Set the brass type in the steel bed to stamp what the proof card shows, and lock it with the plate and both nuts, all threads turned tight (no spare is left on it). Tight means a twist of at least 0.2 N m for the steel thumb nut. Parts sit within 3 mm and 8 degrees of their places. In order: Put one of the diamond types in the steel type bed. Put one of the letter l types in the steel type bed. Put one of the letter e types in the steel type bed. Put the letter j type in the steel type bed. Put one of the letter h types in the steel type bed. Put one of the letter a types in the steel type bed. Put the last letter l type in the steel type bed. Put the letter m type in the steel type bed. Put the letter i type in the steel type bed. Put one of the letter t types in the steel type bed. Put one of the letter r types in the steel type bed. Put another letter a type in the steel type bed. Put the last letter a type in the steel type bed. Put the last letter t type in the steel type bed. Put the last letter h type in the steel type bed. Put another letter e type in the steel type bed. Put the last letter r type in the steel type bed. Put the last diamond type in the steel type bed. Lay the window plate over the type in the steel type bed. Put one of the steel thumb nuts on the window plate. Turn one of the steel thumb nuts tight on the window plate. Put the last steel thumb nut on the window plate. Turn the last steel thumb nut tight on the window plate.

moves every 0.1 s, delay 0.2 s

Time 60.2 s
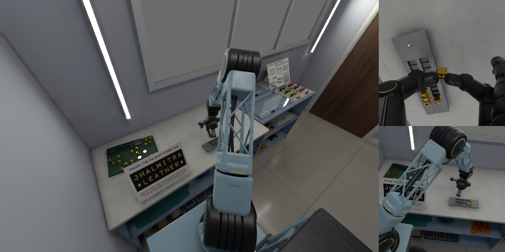C543 R538712452500600499469500595008t500483658i530598676m500514660r470594676e539553381

R530508506501490499500
R515506503500495499500
R505503501
hold
hold
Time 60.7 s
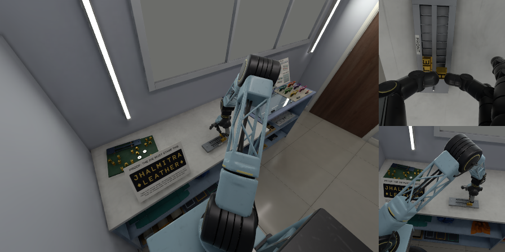C543 R559715456500600500447500585008t500483658i530598676m500514660r470594676e555559381

hold
hold
R500502499
R500504499500499499500
R500505499
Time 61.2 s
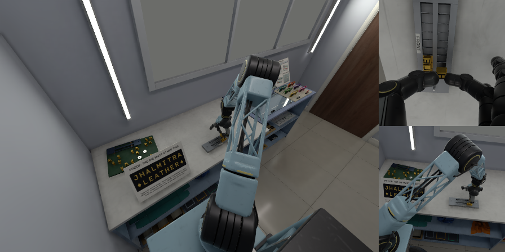C543 R559715456500600500447500585008t500483658i530598676m500514660r470594676e555559382

R499505500501500499500
R500506500
R500506500
R500505500
R500505500
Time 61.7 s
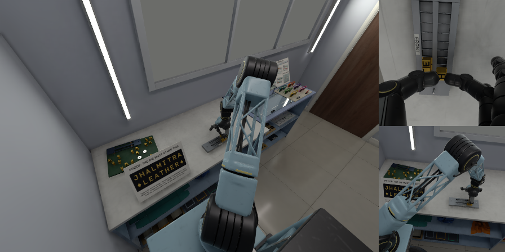C543 R559719456502600501446501584008t500483658i530598676m500514660r470594676e554561383

R500505500
R501506499
R500504500
R500503500t500506497m500491496r500501500
Rm500491495
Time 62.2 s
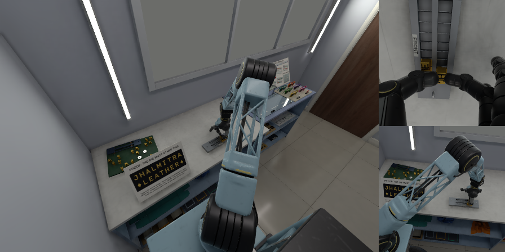C543 R559721456502600501446500584008t500483658i530598676m500514660r470594676e554562384

Rm500490495
Rm500491495
Rt500503499m500496498
Rt500499500m500500501
Rm500501500
hold
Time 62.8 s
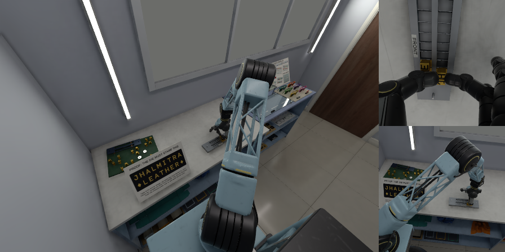C543 R559722456502600501446501584008t500483659i530598676m500514660r470595676e554562384

Rt500498500m500502499
Rt500497500m500503500
Rt500496500
Rt500496500
R500497500
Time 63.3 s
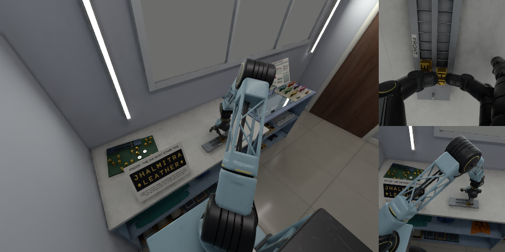C543 R559722456502600501446501584012t500481658i530598676m500517660r470595676e554562384

R500491500t500497501e503495495
R493487499t500499500i500508496r500508496
R484486498t500501500i500515491r500519490
R466488497t500502500i500515491r500520488
R449491494499501500500t500502500i500512492r500517488
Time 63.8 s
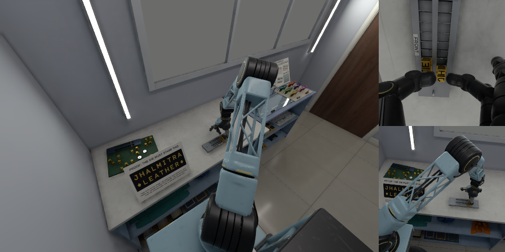C543 R557718456502600501446500584017t500478658i530602674m500518660r470599674e552559382

R437495492i500510492r500512490
R433497491500501500500i500510492r500509493
R434499488500502500500i500508493
R434500486i500509492r500503498
R433500485500501501500i500505496r500501499
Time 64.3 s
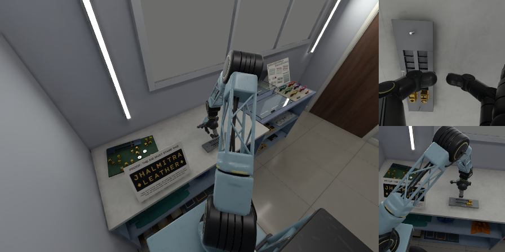C543 R528714452502600501448500585015t500479658i530619662m500518660r470623658e532553383

R434500484i500504496
R435500483499501501500i500501498
R435500481499501500500i500501499
R436500479500501500500e461497493
R436499478
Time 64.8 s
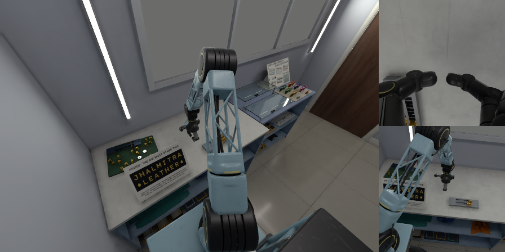C543 R496714445501600500450500586015t500479658i530624657m500518660r470624657e515551382

R436499477500501501500
R436500476
R437500475500501500500
R438500474500501500500
R438500473500501501500
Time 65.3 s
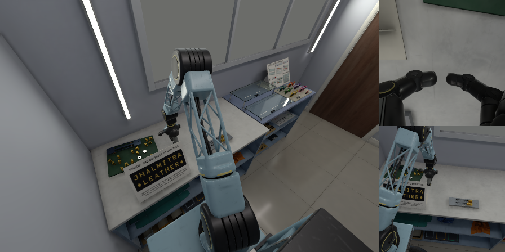C543 R462714434501600500451500587015t500479658i530625656m500518660r470624657e493550377

R439500472500501501500
R439499471
R439500470500501500500
R440501469
R441501469500501501500
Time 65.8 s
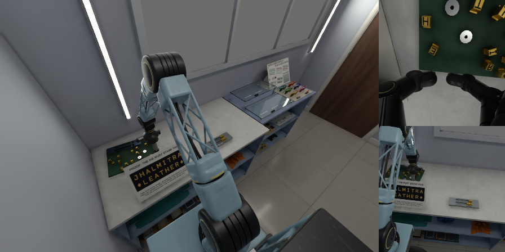C543 R425714418501600500454500589015t500479658i530625657m500518660r470624657e466552366

R446503471
R454506475e474511489
R468509481
R482508490500501501500
R493504496
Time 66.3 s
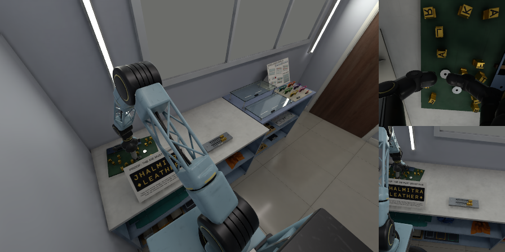C543 R399716405501600500455500589015t500479658i530625657m500518660r470624657e453556360

R498501499
hold
hold
hold
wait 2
R501500500
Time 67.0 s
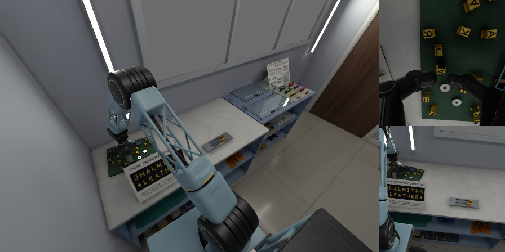C543 R394718402500600500456500590015t500479658i530625657m500518660r470624657e449558359

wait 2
R500501500
R501506500
R501511501
R501512501
R500510500
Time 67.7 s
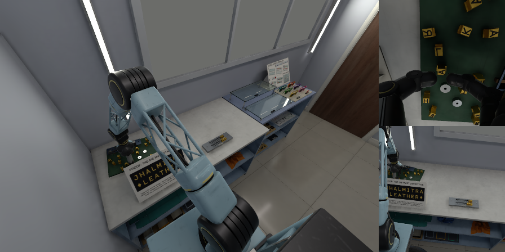C543 R394721402500600500455500590015t500479658i530625657m500518660r470624657e449560360

R500506500
R500503500t500502500m500498500
R500501500t500505500m500496500
Rt500504498i500497502m500493497r500498502
Rt500500499i500499500m500499500r500501500
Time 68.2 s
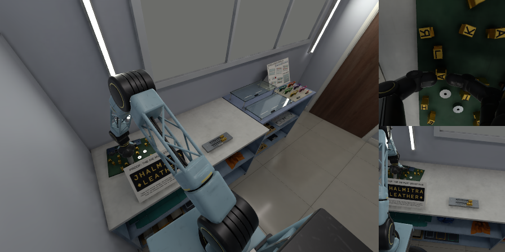C543 R394724402500600500456500590012t500481658i530625657m500516660r470624657e448562360

Rt500502498i500499500m500496498r500500501
Rt500503498i500498502m500496498r500496503
Rt500503499i500498502r500496503
R500495500i500498503m500495498r500494504
R500488500t500504498i500495504m500494497r500494505
